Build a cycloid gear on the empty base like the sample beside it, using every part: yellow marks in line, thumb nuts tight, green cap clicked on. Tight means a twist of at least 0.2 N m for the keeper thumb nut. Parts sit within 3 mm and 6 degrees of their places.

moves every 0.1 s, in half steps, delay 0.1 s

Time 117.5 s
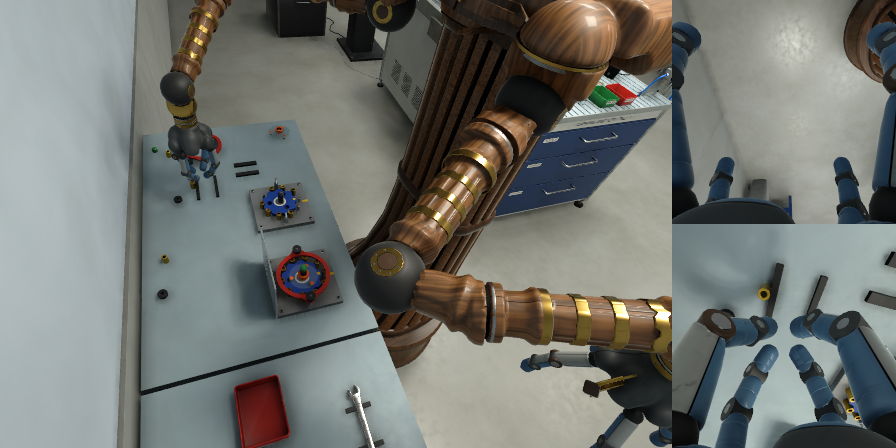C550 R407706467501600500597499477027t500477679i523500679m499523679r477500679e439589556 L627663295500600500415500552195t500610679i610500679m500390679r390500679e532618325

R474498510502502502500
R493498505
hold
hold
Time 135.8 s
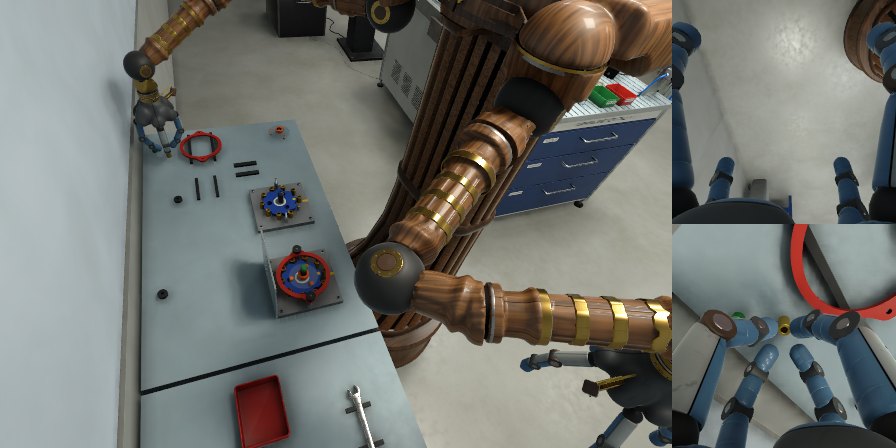C550 R370717506500600500547500412025t500478679i522500678m500523679r478500679e443598564 L627663295500600500415500552195t500610679i610500679m500390679r390500679e532619325

R504516501
hold
hold
hold
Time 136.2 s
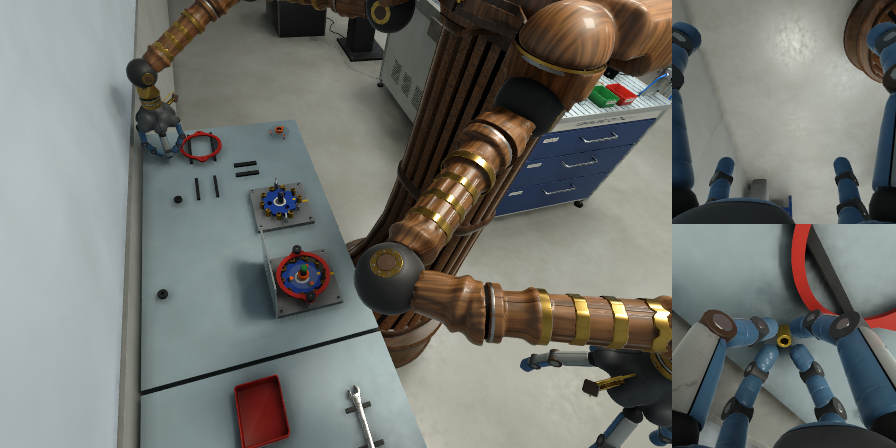C550 R370721506500600500547500412025t500478679i522500678m500523679r478500679e443600563 L627663295500600500415500552195t500610679i610500679m500390679r390500679e532619325

hold
hold
hold
R502498498
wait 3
Rt500505500i496500500m500495500r505500500
hold
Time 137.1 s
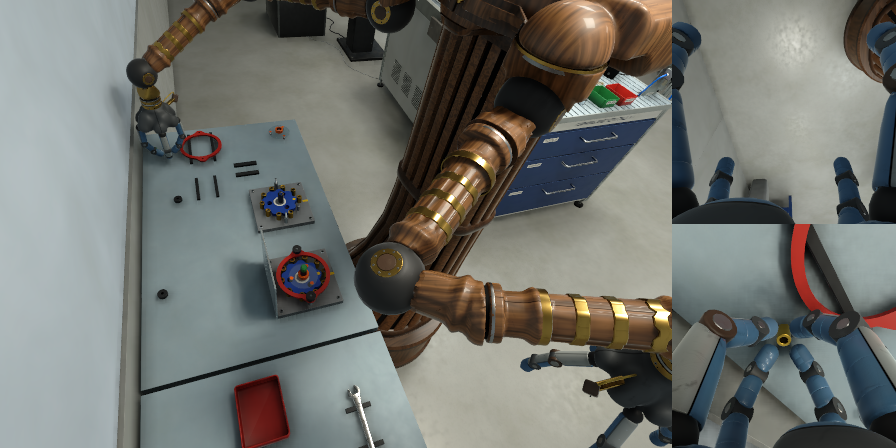C550 R370721505500600500547500412025t500478679i522500678m500523679r478500679e443600563 L627663295500600500415500552195t500610679i610500679m500390679r390500679e532619325

R502498500500502500500t500505500i496500500m500494500r505500500
Rt500505500i495500500m500494500r506500500
Rt500505500m500494500r505500500
Rt500500499i495500500m500499499r506500500
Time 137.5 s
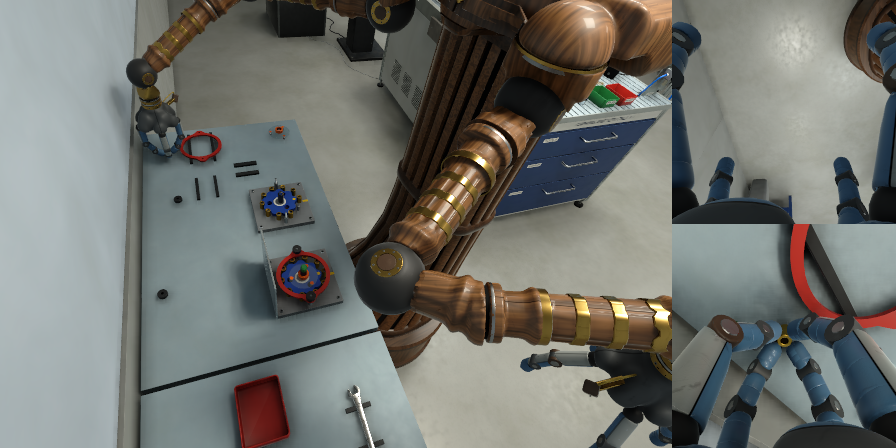C550 R370721505500600500546500411014t500483679i518500679m500517680r483500679e443601563 L627663295500600500415500552195t500610679i610500679m500390679r390500679e532619325

Rt500503498i496500498m500494497r505500497
R502498500500502500500t500509495i489500493m500487492r512500492
R504482501t500514493i482500489m500480489r518500488
R504460501t500514492i480501488m500479488r519500488
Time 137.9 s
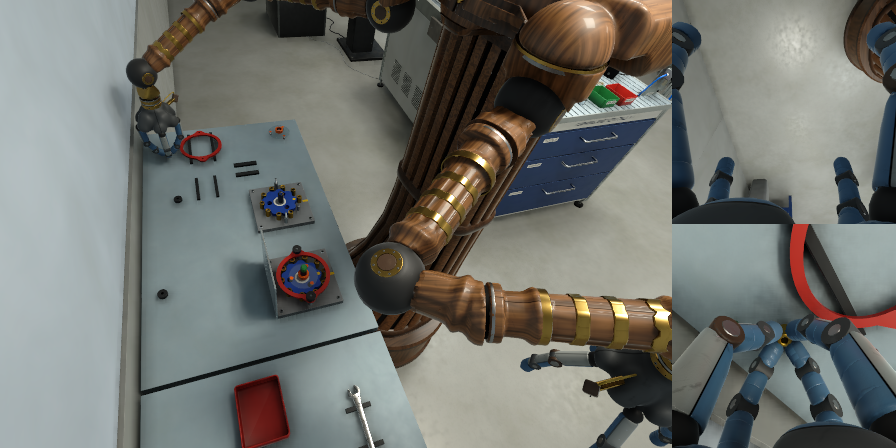C550 R370721505500600500546500411011t500484679i517500679m500516679r485500679e443600563 L627663295500600500415500552195t500610679i610500679m500390679r390500679e532619325

R508432499m499480488e501462508
R519416493t500512493r517498490e504448513
R545416480e510438518
R574432466e512440518
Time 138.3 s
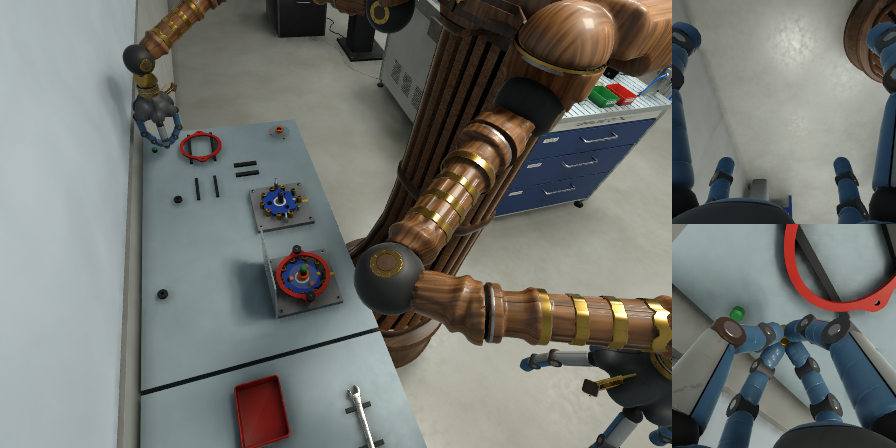C550 R372708505500600500545500411009t500486678i515499678m501514679r487501678e444592566 L627663295500600500415500552195t500610679i610500679m500390679r390500679e532619324

R597462456e510456514
R609486447e507476509
R613498448e502482500
R613500448e500484498
